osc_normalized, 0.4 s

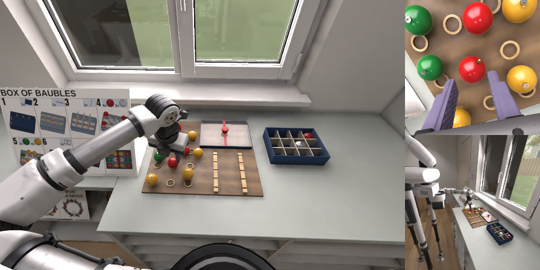R 583 227 75, 13 8 -99, 2 -100 -7, 38. Base. Head 16 45. Camera 248 22 559, 68 19 -71, 28 -96 0

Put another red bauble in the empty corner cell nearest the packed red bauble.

[0.060, -0.062, 0.013, 0.300, 0.303, 0.027, 0.42, 0.000, 0.000, 0.000, 0.000, 0.000]
